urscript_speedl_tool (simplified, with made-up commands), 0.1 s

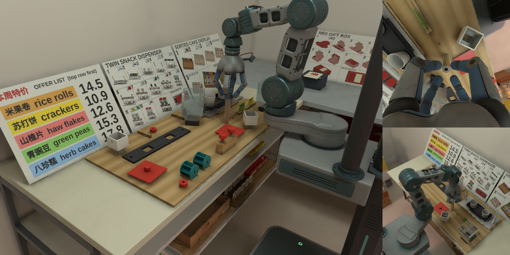R 165 456 1216, 0 100 0, -37 0 -93, 34, tips 0 -27 158, 27 0 157, 0 26 158, -27 0 157. Base. Camera 607, 1 45 89, 100 -2 0

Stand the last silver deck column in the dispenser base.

speedl(in_tool([-0.009, 0.006, 0.071, 0.00, 0.00, 0.00]), a=5)
rq_move(201)
set_thumb([0.000, 0.000, 0.000])
set_index([0.000, 0.000, 0.000])
set_middle([0.000, 0.000, 0.000])
set_ring([0.000, 0.000, 0.000])
set_base([0.000, 0.000, 0.00])
